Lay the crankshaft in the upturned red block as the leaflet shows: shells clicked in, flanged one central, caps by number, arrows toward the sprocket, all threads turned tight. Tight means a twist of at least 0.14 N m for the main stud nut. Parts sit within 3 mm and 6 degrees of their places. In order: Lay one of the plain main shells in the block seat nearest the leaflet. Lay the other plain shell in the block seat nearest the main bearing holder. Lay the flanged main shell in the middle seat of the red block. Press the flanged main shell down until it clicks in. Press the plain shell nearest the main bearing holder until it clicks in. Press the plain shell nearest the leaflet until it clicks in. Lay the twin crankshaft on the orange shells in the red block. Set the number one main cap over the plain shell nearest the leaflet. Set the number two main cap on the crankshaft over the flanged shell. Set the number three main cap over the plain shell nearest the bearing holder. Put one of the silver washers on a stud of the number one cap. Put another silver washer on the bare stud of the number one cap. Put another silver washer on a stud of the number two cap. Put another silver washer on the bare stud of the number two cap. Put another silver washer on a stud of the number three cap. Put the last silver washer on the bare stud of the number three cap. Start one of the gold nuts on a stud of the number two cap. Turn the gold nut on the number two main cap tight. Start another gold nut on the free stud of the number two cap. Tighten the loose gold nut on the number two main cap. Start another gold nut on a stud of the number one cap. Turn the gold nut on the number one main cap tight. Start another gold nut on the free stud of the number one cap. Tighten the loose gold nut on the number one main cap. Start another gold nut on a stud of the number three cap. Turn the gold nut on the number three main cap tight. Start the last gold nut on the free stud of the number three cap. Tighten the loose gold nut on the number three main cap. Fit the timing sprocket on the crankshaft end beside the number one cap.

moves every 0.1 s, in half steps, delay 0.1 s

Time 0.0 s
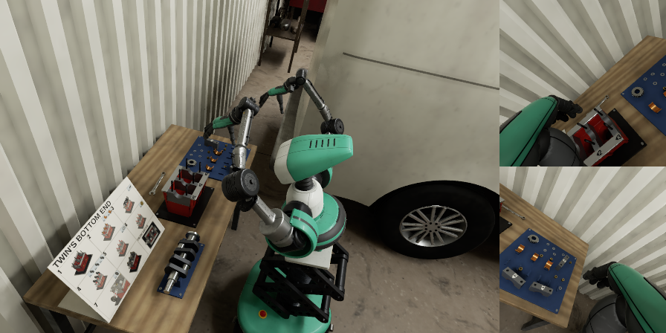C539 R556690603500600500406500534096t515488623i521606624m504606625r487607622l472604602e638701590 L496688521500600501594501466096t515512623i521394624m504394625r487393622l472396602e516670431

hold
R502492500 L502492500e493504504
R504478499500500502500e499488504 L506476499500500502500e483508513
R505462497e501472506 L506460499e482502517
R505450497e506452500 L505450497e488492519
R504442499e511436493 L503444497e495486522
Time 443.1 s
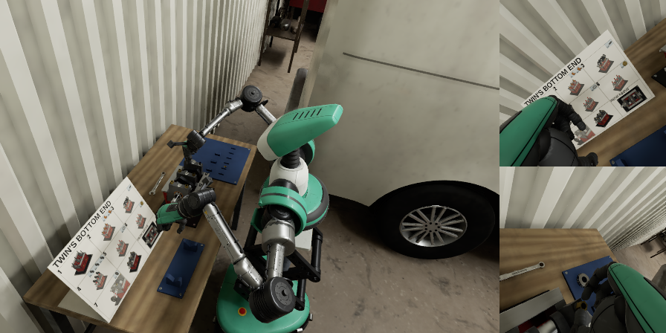C539 R458733532500600501455500589008t518530606i519561607m507545563r490542556l478542551e523663569 L464708412500600500597500476022t515479624i515428625m506457574r490460566l479461560e542692349

R498498501500382500500t500501500i500502501m500499504r500499502l500499502
R497498499497384499500i499502501m500498507r500499504l500499503e576528577
R499500498497388499500m500498508
R499500498498396501500m500500506r500499506l501498504
R497500499498406501500m500501504
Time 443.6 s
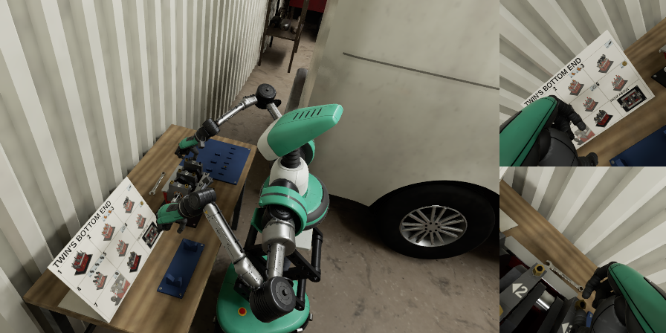C539 R458732532501600502400501503008t517530606i518563608m507543570r490541560l478541554e542668588 L464708413500600500597500476022t515479624i515428625m506457574r490460566l479461560e542692349

R498500501498412501500m500501503r500499505l501499503e521528521
R497500499498416501500r500500502
R497500499497416499500r500500502l500500502
R497500499497412499500
R499500498497406499500
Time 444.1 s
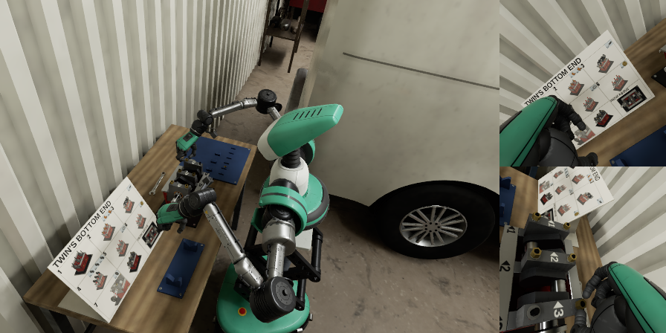C539 R458732532499600502430501428008t517530606i518564608m507544574r490540566l478539558e545677594 L464707413500600500597500476022t515479624i515428625m506457574r490460566l479461560e542692349

R499500498497400499500
R500500496498390496500
R502500495498384496500e415518436
R502504495499382498500
R500506496499382498500e415506410
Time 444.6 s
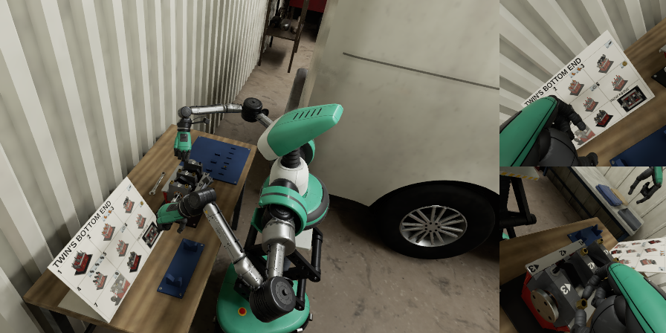C539 R458732532499600501513501401008t517530606i518564608m507544574r490540566l478539559e529686584 L464707413500600500597500476022t515479624i515428625m506457574r490460566l479461560e542692349

R503508496501382497500
R503504496502394499500
R503502496503436496500
hold
hold
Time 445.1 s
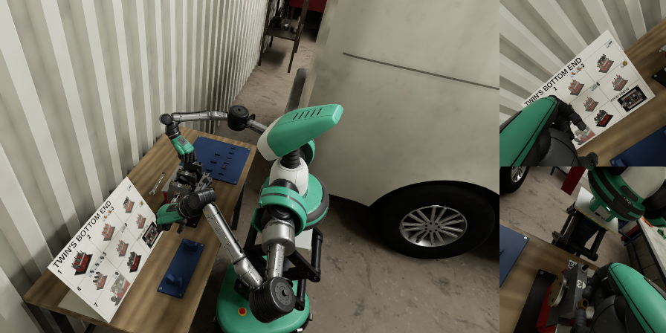C539 R458734531500600499588499453008t517530606i518564608m507544574r490540566l478539559e513687564 L464708412500600500597500476022t515479624i515428625m506457574r490460566l479461560e542692349

hold
R500500500501502502500t500503500i500496500
R500498500501504502500t500505500i501495500
R501498502500508500500i501495500
R501498502500516500500i501494500e508494512
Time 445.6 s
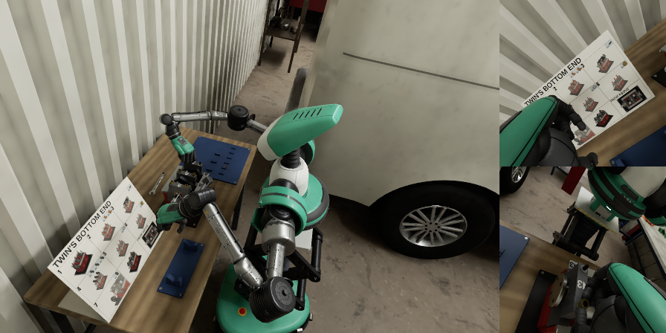C539 R458734531500600500587500451004t517533606i518560608m507544574r490540566l478539559e513687564 L464708413500600500597500476022t515479624i515428625m506457574r490460566l479461560e542692349

R500500500500542500500t500498499i500499499
R500500500500572500500t501504497i501494496m500500499r500500499l501500499
R499500503499596503500t502511493i502489492m500500497r500500497l501501498e556498577
R498500505499612503500t503516491i503485490l501501497
R500498504498618501500t502514493i503486492m500500497r500500497e584492584
